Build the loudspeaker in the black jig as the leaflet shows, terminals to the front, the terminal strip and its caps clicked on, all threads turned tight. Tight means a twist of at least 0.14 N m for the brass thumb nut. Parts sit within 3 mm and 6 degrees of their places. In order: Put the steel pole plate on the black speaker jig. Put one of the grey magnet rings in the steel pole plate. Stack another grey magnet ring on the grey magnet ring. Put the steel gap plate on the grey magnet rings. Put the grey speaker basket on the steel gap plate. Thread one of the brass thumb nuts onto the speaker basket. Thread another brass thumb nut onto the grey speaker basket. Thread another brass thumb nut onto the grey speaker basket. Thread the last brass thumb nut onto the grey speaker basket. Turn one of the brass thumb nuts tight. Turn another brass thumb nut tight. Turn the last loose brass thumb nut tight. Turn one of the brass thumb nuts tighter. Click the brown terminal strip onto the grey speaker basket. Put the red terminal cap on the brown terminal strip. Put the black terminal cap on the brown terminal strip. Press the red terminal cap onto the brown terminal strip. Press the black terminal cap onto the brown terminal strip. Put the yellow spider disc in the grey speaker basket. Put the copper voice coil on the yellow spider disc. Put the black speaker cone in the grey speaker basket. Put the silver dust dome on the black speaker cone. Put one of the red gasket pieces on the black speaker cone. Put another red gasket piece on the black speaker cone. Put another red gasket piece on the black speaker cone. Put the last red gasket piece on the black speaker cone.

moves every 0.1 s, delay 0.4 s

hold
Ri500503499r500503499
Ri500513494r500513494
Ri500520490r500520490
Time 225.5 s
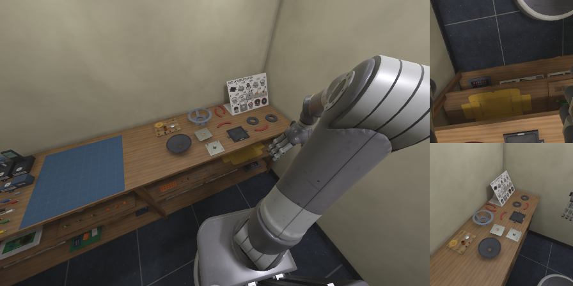C549 R595650370500600500402500480152t500408676i530590678m500590678r470590678e555529296

Ri500527483r500527483
Ri500521485r500521485
Ri500513490r500513490
Ri500507494r500507494
hold
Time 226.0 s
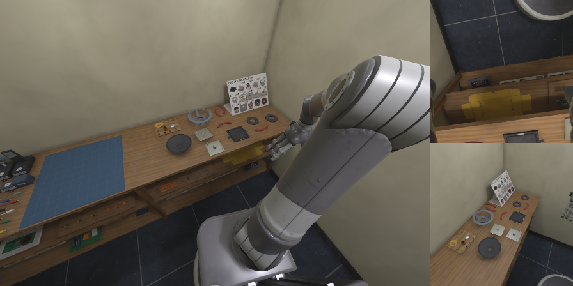C549 R596650369500600500402500480152t500407676i530611668m500590678r470611668e555529296

hold
Ri500502498r500502498 B503500497
B512500489
B524500477
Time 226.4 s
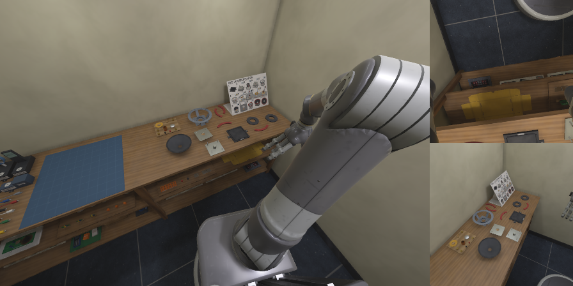C549 R596650369500600500402500480152t500407676i530623658m500590678r470623658e555529296

R500501502 B535499467
B544498457
R501500500 B552498450
B559497446
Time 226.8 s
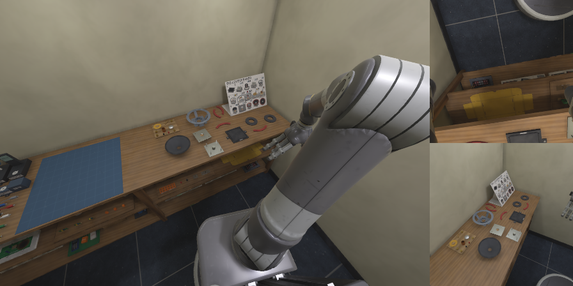C549 R596650370500600500402500480152t500407676i530622659m500590678r470622659e555529296

B563497441
R501501501 B564496439
B563496440
B561497444
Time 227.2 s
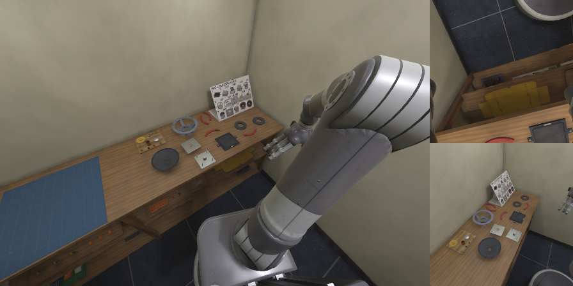C549 R596650369500600500402500480152t500407676i530622659m500590678r470622659e555529296

B556497450
B548498455
B539498464
B529499473
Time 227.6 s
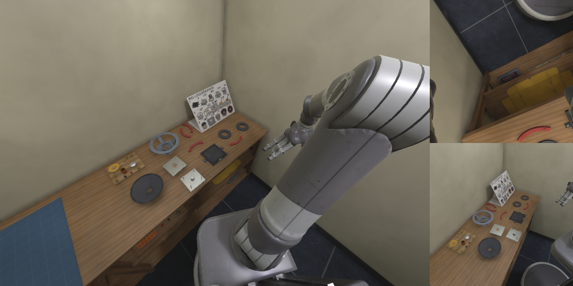C549 R596650369500600500402500480152t500407676i530622659m500590678r470622659e555529296

R499499499 B517499485
hold
hold
hold
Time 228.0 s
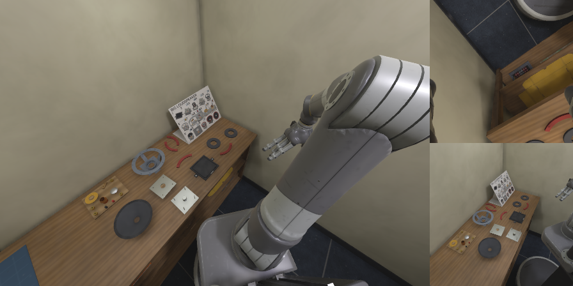C549 R596650369500600500402500480152t500407676i530622659m500590678r470622659e555529295

hold
R487504497500498500500t500502500i500502498m500499500r500502498 B500500500
R472507490500496500500t500510500m500490500
R459509486500494500500t500512500m500488500
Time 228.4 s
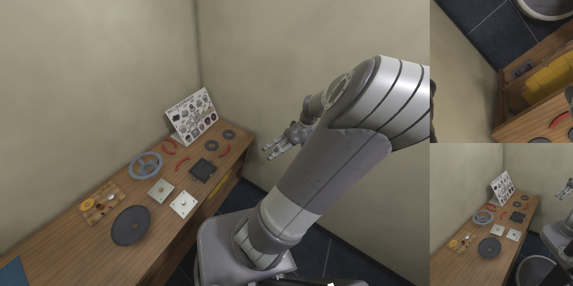C549 R596650370500600500402500480152t500407676i530622659m500590678r470622659e555529296

R452510485500493500500t500511499m500490499
R451512484500493500500t500509499m500490499
R449513484500493500500t500507500m500489500
R449512483500493500500t500506500m500488500
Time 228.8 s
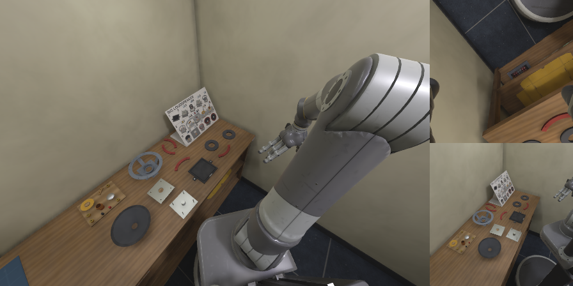C549 R582653365500600500404500473137t500418676i530621660m500579679r470622660e550527293

R449512483500493501500t500506500m500488500
R450512483499492501500t500507500m500488500
R450513484499492501500t500508500m500488500
R450513484500493501500t500508499m500488500
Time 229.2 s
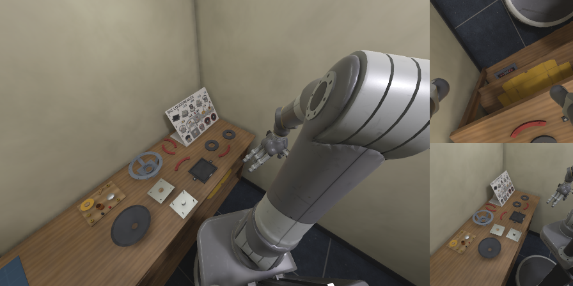C549 R560659358501600500407501463115t500427676i530621660m500565678r470621660e541524287

R449512483500493501500t500509500m500488500
R449512483500492501500t500509500m500488500
R450513484500492501500t500510500m500488500
R450513484500493501500t500510500m500488500
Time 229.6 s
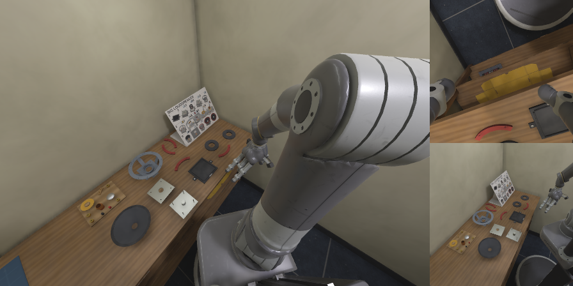C549 R540664352501600500411501454095t500434676i530621660m500552678r470621660e534523283

R449512484500493501500t500510500m500489500
R449512484500492501500t500511500m500495500
R449513484499493502500t500511500m500496500
R449513485499493502500t500512500
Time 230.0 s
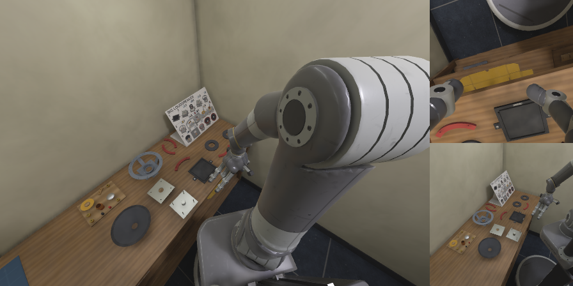C549 R518669344501600500417501444070t500444676i530621660m500538678r470621660e531523284

R449513485500492501500t500512500
R449513484500492501500t500503499m500495499e491509532
R449513484500493501500t500511497i500501499m500481494r500501499
R449513484500493501500t500502500i500503497m500499500r500503497
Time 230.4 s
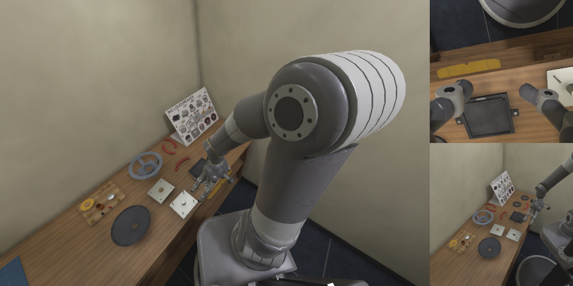C549 R496675337501600500424501436051t500457676i530621660m500531678r470621660e529525292

R449513484500492501500t500511498i500501499m500491497r500501499
R451516485500493501500t500501501i500505496m500511503r500505496
R457520486500494501500
R472523491500496501500i500504496r500504496
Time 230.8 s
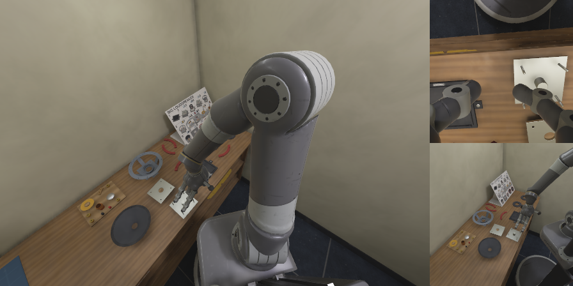C549 R470681329501600500433501426032t500466675i530621661m500522676r470621661e522529305

R488522496500498501500
R497513499
R500504500
hold
